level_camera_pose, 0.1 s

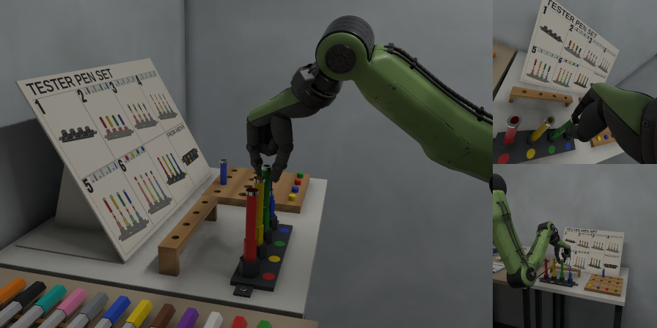R 39 225 655, -2 100 2, -71 -3 70, 7, tips 16 31 124, 16 62 126, 7 44 74, -10 41 66. Camera 1208, 1 31 95, 100 -3 0
R510556414498600502429497570007t500500500i500500500m500500500r500500500

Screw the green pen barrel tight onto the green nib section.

R510556414498600502429497570008t491500500i508499500
